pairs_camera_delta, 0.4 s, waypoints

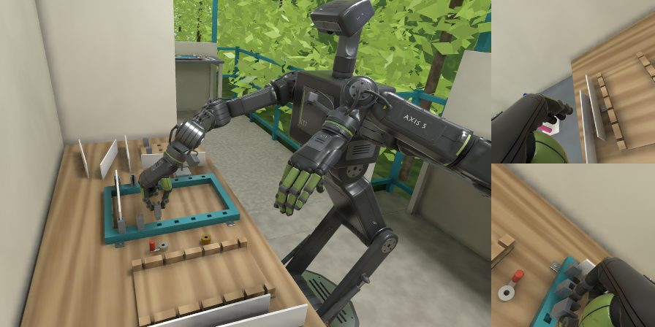R -250 118 881, -5 89 44, -92 13 -37, 6, tips 15 31 124, 16 59 126, 6 45 65, -10 42 58, -22 41 52. L 113 65 640, -6 90 43, 79 -22 56, 96, tips 15 12 123, 21 -106 124, 4 -106 125, -13 -107 122, -28 -104 102. Base. Camera 1434, 7 -90 -43

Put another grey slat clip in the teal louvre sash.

R: position x=+0 y=+6 z=+3 rotation rx=-0.2 ry=+0.1 rz=+0.1 grip=-6 thumb thumb_x=+1 thumb_y=+8 thumb_z=-2 index index_x=+1 index_y=-8 index_z=-2 middle middle_x=+0 middle_y=+0 middle_z=+0 ring ring_x=-1 ring_y=+0 ring_z=+1 little little_x=+0 little_y=+0 little_z=+0 | L: position x=+0 y=+0 z=+0 rotation rx=-0.1 ry=+0.0 rz=+0.0 | base forward=+0 left=+0 turn_left=+0.0
